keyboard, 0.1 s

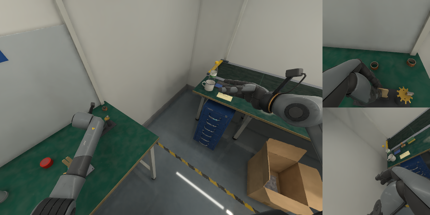R 237 288 402, -85 20 49, 53 34 78, 96, tips 17 -13 122, 29 106 123, 6 107 125, -18 107 121. L -397 639 502, 30 84 45, 95 -24 -18, 0, tips 16 -40 123, 24 -51 125, 6 -44 70, -13 -40 62. Base. Head -10 45. Camera 726, 0 70 71, 100 0 0

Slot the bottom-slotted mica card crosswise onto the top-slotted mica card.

L> a2 r18 s5 e3
